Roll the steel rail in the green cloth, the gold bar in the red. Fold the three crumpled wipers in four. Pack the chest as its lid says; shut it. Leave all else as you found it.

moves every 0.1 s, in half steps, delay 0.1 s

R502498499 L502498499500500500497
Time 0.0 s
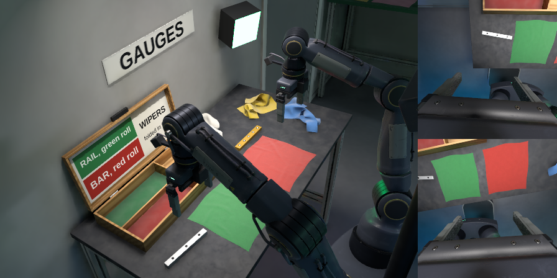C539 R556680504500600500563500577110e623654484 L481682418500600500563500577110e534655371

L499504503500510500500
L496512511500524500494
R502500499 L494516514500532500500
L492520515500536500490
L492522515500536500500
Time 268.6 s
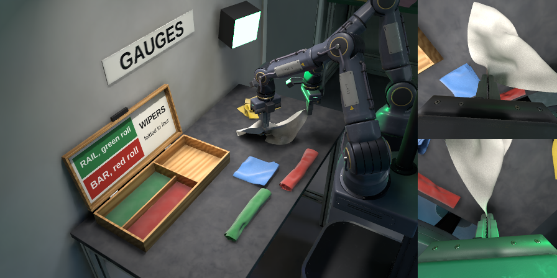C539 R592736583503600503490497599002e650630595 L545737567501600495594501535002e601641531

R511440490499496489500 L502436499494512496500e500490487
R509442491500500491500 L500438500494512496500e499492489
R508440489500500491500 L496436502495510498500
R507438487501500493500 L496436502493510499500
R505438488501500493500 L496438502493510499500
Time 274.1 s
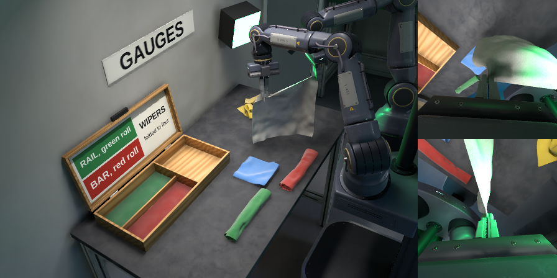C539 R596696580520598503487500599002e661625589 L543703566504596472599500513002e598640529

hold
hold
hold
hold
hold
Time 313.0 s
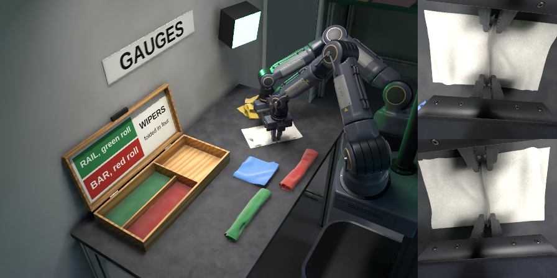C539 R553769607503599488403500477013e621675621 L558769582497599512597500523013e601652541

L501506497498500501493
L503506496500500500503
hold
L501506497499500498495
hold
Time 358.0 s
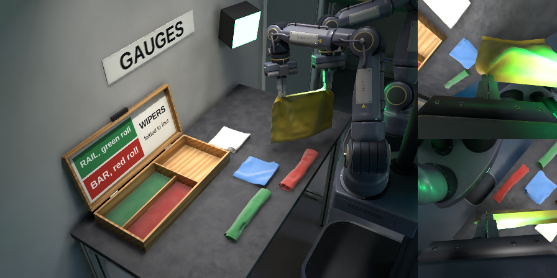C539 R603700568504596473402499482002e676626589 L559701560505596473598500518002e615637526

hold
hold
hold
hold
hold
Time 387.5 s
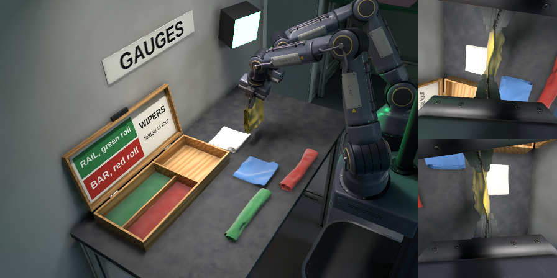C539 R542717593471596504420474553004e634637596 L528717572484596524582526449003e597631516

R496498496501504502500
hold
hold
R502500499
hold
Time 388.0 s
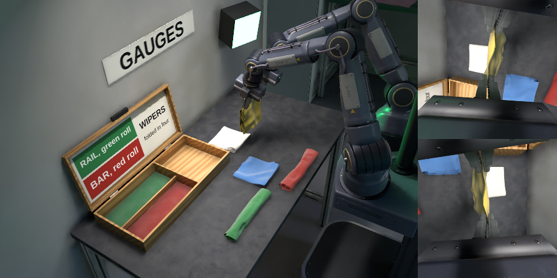C539 R540716592470595506422472556004e632637595 L525717571484595525580527447003e595632516

R503500501
R503500501
hold
R502500499
hold
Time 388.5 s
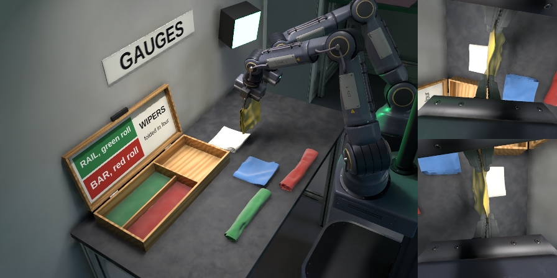C539 R540717592470595506422472556004e632637595 L525717571484595525580527447003e595632516

hold
B500503500
B500512500
B500525500
B500538500
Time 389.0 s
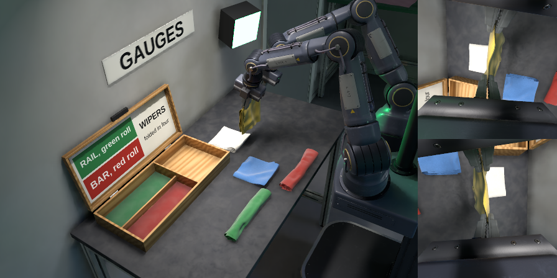C539 R539717591470595506422472556004e631637593 L524717570484595525580527447003e594632515

B500547500
B500556500
B500562500
B500562499
B500562499
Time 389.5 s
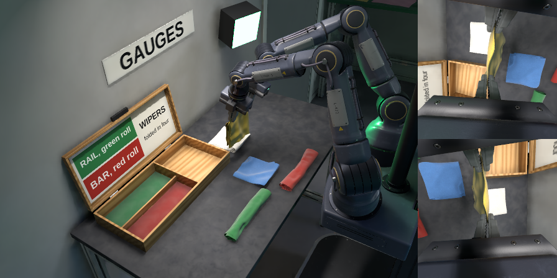C539 R524717569470595506422472556004e616637572 L509717548484595525580527447003e579632493

B500559500
B500554500
B500544500
B500532500
B500519500
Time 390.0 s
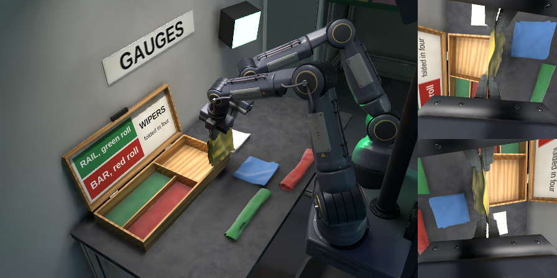C539 R506717544470595506422472556004e599637547 L491717523485595526580527447003e562632469

hold
hold
hold
hold
hold
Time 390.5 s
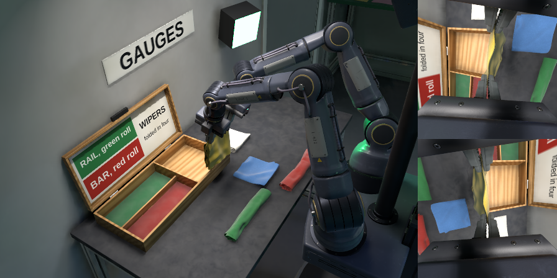C539 R504717541470595506422472556004e596637543 L489717520484595525580527447003e559632465

hold
hold
R488498504 L488498504
R474498511501500502500 L473498509501500502500
R463500516502502504500 L462500514502500504500
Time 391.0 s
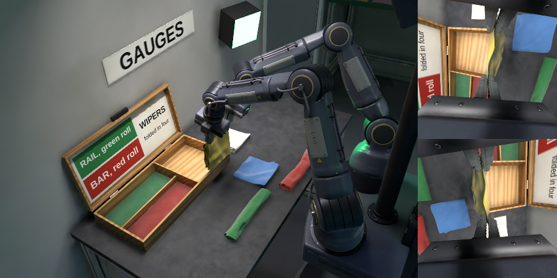C539 R504717541470595506422472556004e595637543 L489717520484595525580527447003e559632465

R460500518504502503500 L460500518
R454498521504502503500 L456498520504502504500
R453498523503500505500 L453498521504502504500
R452498524503500505500 L451498522503500505500
R451498527504502504500 L452498524503500505500e470532526
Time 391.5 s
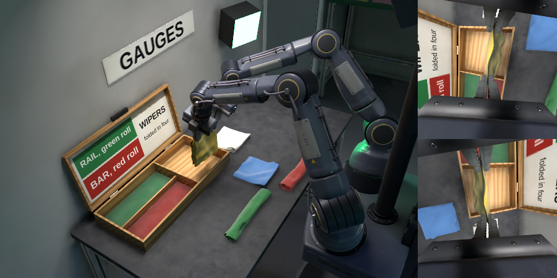C539 R492717547468594508423469556004e587643544 L477717526482594528579531447003e550637469

R453498528505502506500 L453498526505500506500
R453498528505502506500 L453498526505500506500
R453500530505500506500 L452500529504500507500
R450504534505500506500 L449502532504500509500
R448506539504502509500 L449506537506500508500
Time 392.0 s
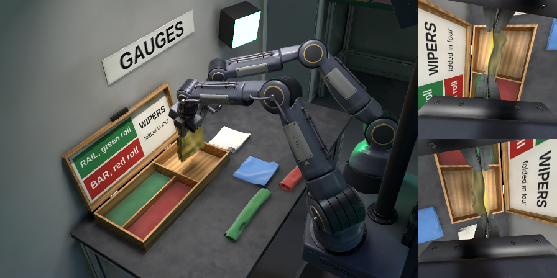C539 R480717553464593511425464556004e577652543 L465717532478593530578535448003e542645475

R451508536504502509500 L451508536506500508500
R462510528506502508500 L461510529506500508500
R472514521506502508500 L472514521506498508500
R484520513505500506500 L483520511505498506500
R490530507503500505500 L490528507503500505500
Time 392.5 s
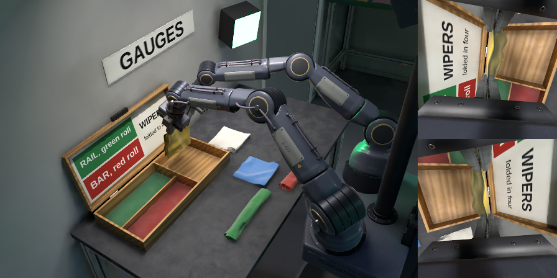C539 R467720562459590515428457555004e569662543 L452720541472590534575543450003e534655479

R496534504502500504500 L493534504502500504500e496520513
R499534503502502504500 L496534502502500504500
R501520502 L500518500
R502506499501500502500
hold
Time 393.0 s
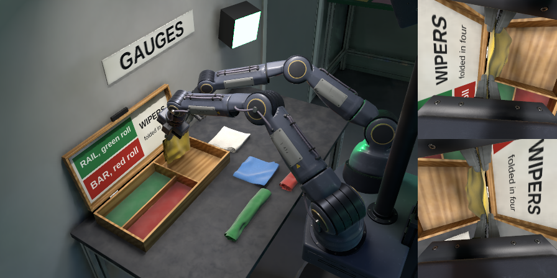C539 R464728564455588517430453554004e568664544 L449728543469588537574546451003e533658481

hold
hold
hold
R504496498
hold
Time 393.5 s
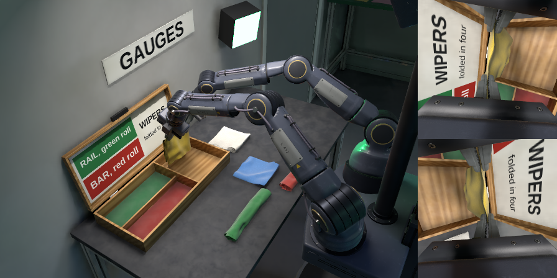C539 R464728564455588517430453553004e568664544 L449728543469588536574546451003e533658481

R502496499
hold
hold
hold
hold
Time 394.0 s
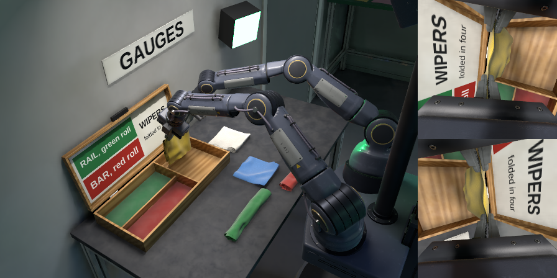C539 R464728564455588517430453553004e568664544 L449728543469588536574546451003e533658481

hold
R497506504502500504500 L496508502502500504500
R492516506504500504500 L491518504504500504500
R497526504504502504500 L495526503505500506500
R504526496503502505500 L503526496504500507500
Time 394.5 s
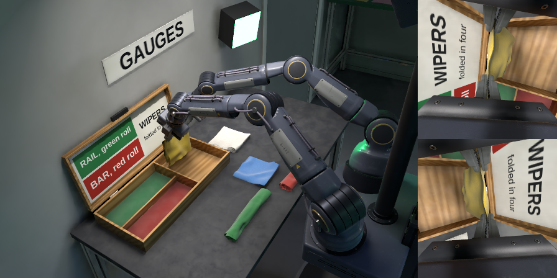C539 R463730565454587518430451553004e567665544 L448730544468587538573548452003e532659481

R515526490503500505500 L517526489503498505500
R524532486504500504500 L525530483502500504500
R529532481 L526532480502500504500
R528532479 L526534480
R529532481 L528532479500500500500
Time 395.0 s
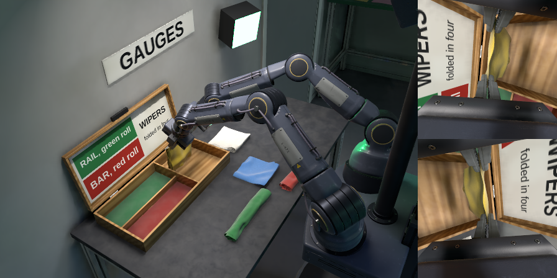C539 R467738562450584521432447551004e570661543 L452739541464584540571553454003e534656480

R529532481497500499500 L529532481498500496500
R529530481496500497500 L528530479
R529530481497500495500 L528530479496500497500
R528528479498500496500 L528528479496500496500e506502504
R529528481498500496500 L528530479496500496500e504504504
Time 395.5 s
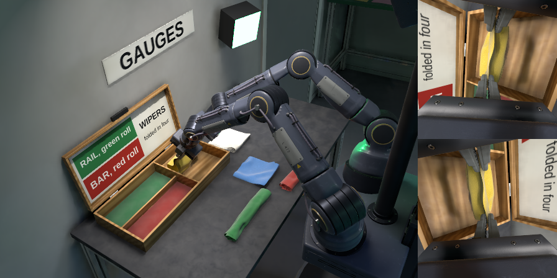C539 R474747557452586519431450552004e571659543 L459747536465585539572551453003e535654479

R527528482498500496500 L527530482498500496500e499502503
R525528483496500496500 L525528483498500496500e496502500
R525530483496500496500 L524530481496500496500
R523530484498500496500 L522530482
R523528484498500496500 L522528482498500496500
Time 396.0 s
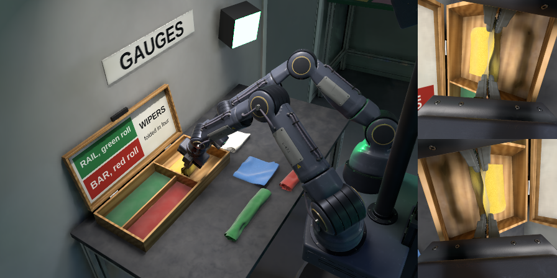C539 R481756553455588517429454554004e571658542 L466756532469588536574546451003e535654479

R521526485498500496500 L521526485497500495500
R521524487496500497500 L518524487
R517520489498500496500 L515518490496502497500
R510510493 L510508493
hold
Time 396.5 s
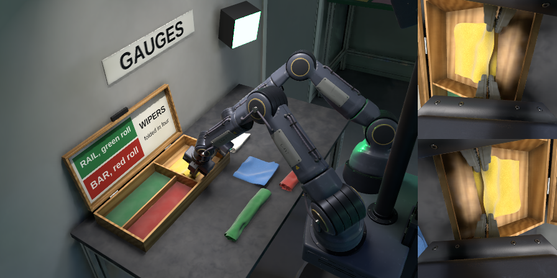C539 R486763549458590515428457554004e570659541 L471763528472590535575543450003e534654478

hold
hold
hold
R502498499500500500510 L502500499500500500511
hold
hold
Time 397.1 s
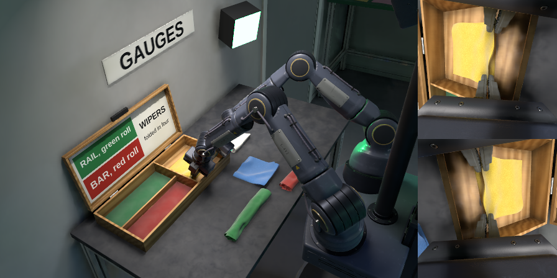C539 R486763549459590515427458554004e570659541 L471763528473590534575542450003e534654478

hold
hold
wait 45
R502498499500500500506 L502498499500500500506
hold
R504496498 L503496496
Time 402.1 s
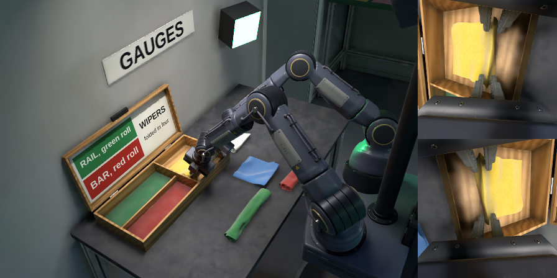C539 R486763549459590515427458554014e570659541 L471763528473590534575542449014e534654478

R509492496 L508492494
R512486492 L512486492
R513478489 L513480491
R516474487 L514474488
R517470489 L516470487
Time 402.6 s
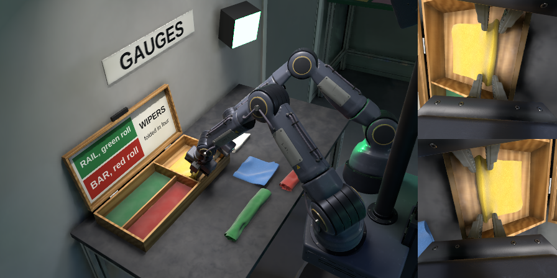C539 R488760548459590515427458554020e572656540 L473761527473590534575542449020e535651477

R517466489500500500504 L517466489500500500504
R516462487 L517460489
R517460489500500500508 L516458487500498500508e530476492
R515456490 L515458490e530478494
R512464492 L513464494e524482495
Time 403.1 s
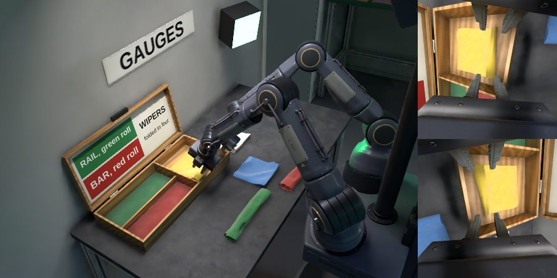C539 R492751545459590515427458554028e577649538 L477751523473590534576542450028e541644473

R506480495 L506480495
hold
hold
hold
R515496517498500496500 L515494517498500496500
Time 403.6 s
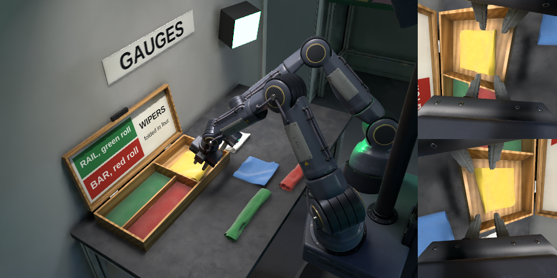C539 R493747544459590515427458554028e580646538 L478747523472590534576542450028e545642472

R530492534495500494500 L530492534496500496500
R542490548494500492500 L542490548495502494500
R546492551494498492500 L546492551494500492500
R548494556494498492500 L547492555493500490500
R549494558493498490503 L551494557493500490500e537528542
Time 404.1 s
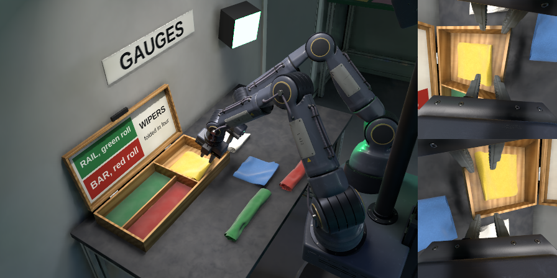C539 R500745551463592512425463555028e587646547 L485746530476592531577537448028e551644478

R550496560493498490500 L552496559493500490500e536530540
R550498560493498490500 L553498561494500492503e530532537
R555500564496500491500 L555500566496500491500e524534535
R557502570496500491500 L560502571496500491500e522540536
R560506571496498491500 L562506574496500491500e519546538
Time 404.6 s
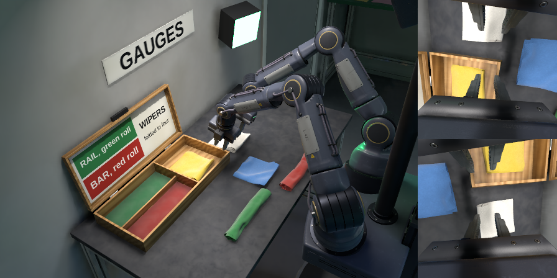C539 R515745570471596505422474556031e598647558 L500745549485596524580526446028e561651488

R558508572494498492500 L562510574496500491500
R548512561494498492500 L551512562496500491500
R534516546496500491500 L537516547496500491500
R517524525496500493500 L517524525496500493500
R504532509497500495500 L504532509497500495500
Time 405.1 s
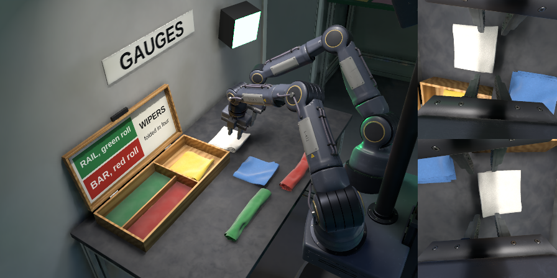C539 R528748587479598499419483556031e605651566 L514748566493598519582517446031e563663497

R498542501497500495500 L496540502498500496500
R496544500498500496500 L496544502498502496500
R497528499 L497528499
hold
L502498495
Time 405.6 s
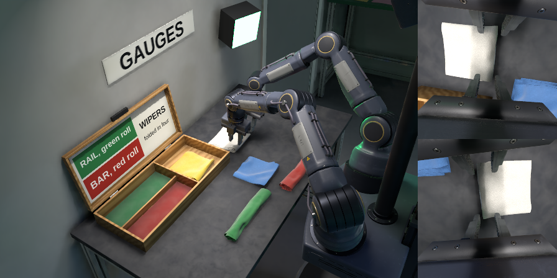C539 R528758589483598497418488556031e601658569 L514758569497599517582512445031e560671500

hold
L499498498
hold
hold
hold
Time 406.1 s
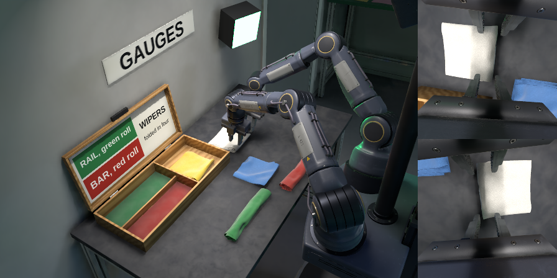C539 R528758589483598497418487557031e601658569 L514758568497598517582512445031e560671500

hold
hold
R498498496 L500498496
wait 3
R498506496499500498500 L500506500499500498503
R495514494498500496500 L501514502498500496504
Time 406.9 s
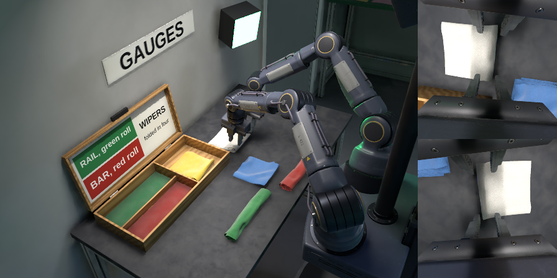C539 R528758589483598497418488557031e601658569 L514758568497599517582512445031e560671500

R492520493498500496500 L500520500498500496500
R493518495498500496500 L501520502498500496500
R496520496 L503520501
R498520496 L500520500e497522508
R501518497 L501518497e499518507
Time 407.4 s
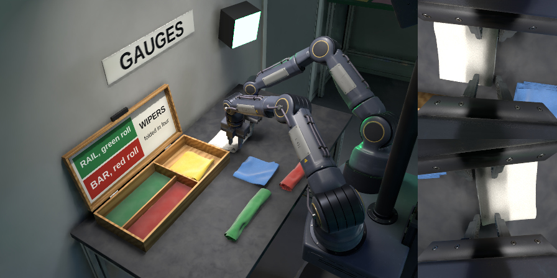C539 R526764588486599495418491557031e597662570 L514764569500599515583509444035e557675501

R502518499 L501518497e498516505
R501518497 L500518496
R499514498 L498514496
hold
hold
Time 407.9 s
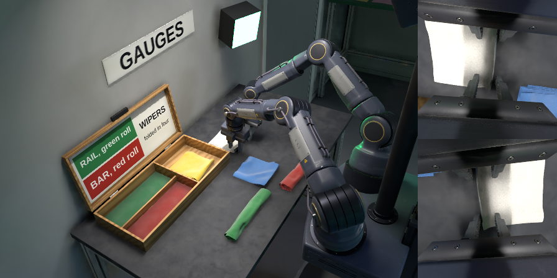C539 R526769588486599495418491557031e595665571 L514768569500599515583509444035e557679502

L501500497
hold
L501500497500500500495
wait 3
R501498497500500500495 L501500497499500498494
L499500498
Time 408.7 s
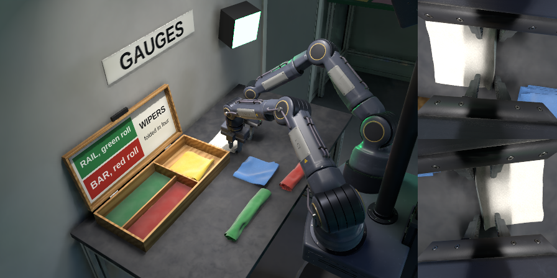C539 R526768588486599495418491557031e595665571 L514768569499599515583509444025e557679502

R501498497500500500489 L497502499500500500492
R499498498 L497500499
R496498500500500500483 L497500499500500500493
R496498500 L496502500
R496498502500500500493 L496502500500500500496
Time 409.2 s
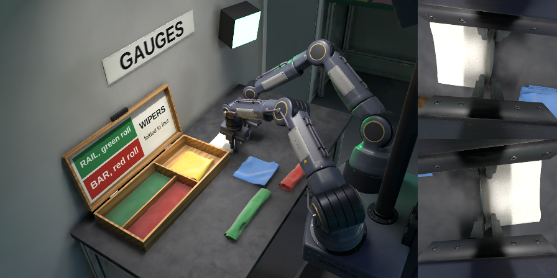C539 R525768588486599495418491557014e595665571 L513768570500599515583509444012e556679502

R496498502 L496502500
R496500502 L495504498
R496498500 L495504498
R494498501 L495504498
R495498503 L495504498
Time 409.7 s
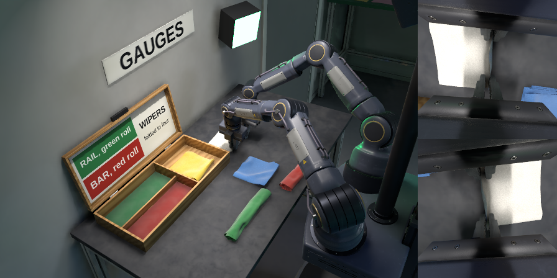C539 R525768589486599495418491557006e595666571 L512768571499599515583509444009e555681502

R496498502 L495504498
hold
hold
hold
R498482501 L497488499
R495466503 L494472501
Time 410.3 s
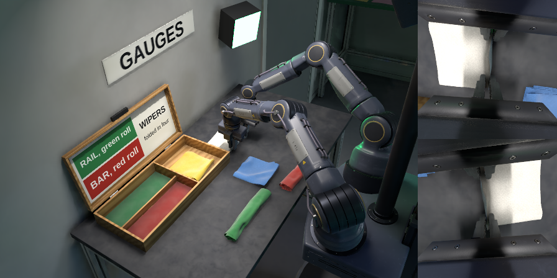C539 R524768589486599495418491557006e594667571 L511768571499599515583509444009e554681502

R492456502503500501500 L492458502501500502500
R490452503504500503500 L490450503502500504495
R487446506503500505500 L487446506504500504500
R484444508504502507500 L485444510505500506500
R481444512506502508500 L481444512506500508500
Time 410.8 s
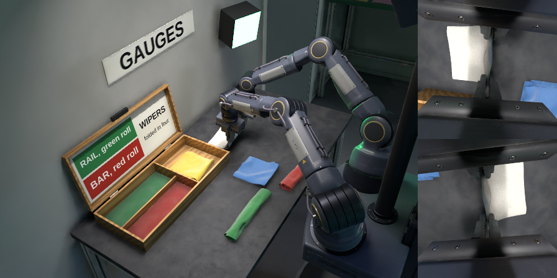C539 R522759591484599496418489557006e596662569 L509759572498599516582511445006e553677501

R478442513507502510500 L478442513507502510500
R478442513507502510500 L476442514508502512500
R479442513507502510500 L477440512508500512500
R482444509507502510500 L482444509507500510500
R483442506507502510500 L483444506504500509500e499496498
